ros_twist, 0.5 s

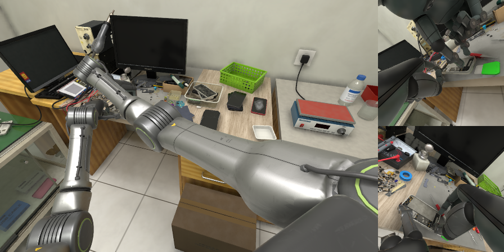R 866 -115 789, -1 0 -100, 54 -84 0, 13, tips 18 33 148, 18 77 149, 8 52 88, -12 48 79, -26 47 71. L 869 -15 741, 35 -6 -94, -92 16 -35, 0, tips 39 -93 112, 35 -131 144, 6 -48 76, -12 -45 70, -26 -44 65. Camera 130 -40 1283, 66 -36 -67, -48 -88 0

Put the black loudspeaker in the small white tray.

right_twist: {linear: {x: 0.002, y: -0.002, z: 0.000}, angular: {x: 0.00, y: 0.00, z: 0.00}}
right_gripper: {position: 0.013}
right_thumb: {thumb_x: 0.000, thumb_y: 0.000, thumb_z: 0.000}
right_index: {index_x: 0.000, index_y: 0.000, index_z: 0.000}
right_middle: {middle_x: 0.000, middle_y: 0.000, middle_z: 0.000}
right_ring: {ring_x: 0.000, ring_y: 0.000, ring_z: 0.000}
right_little: {little_x: 0.000, little_y: 0.000, little_z: 0.000}
left_twist: {linear: {x: 0.000, y: 0.000, z: 0.000}, angular: {x: 0.00, y: 0.00, z: 0.00}}
left_gripper: {position: 0.000}
left_thumb: {thumb_x: 0.000, thumb_y: 0.000, thumb_z: 0.000}
left_index: {index_x: 0.000, index_y: 0.000, index_z: 0.000}
left_middle: {middle_x: 0.000, middle_y: 0.000, middle_z: 0.000}
left_ring: {ring_x: 0.000, ring_y: 0.000, ring_z: 0.000}
left_little: {little_x: 0.000, little_y: 0.000, little_z: 0.000}
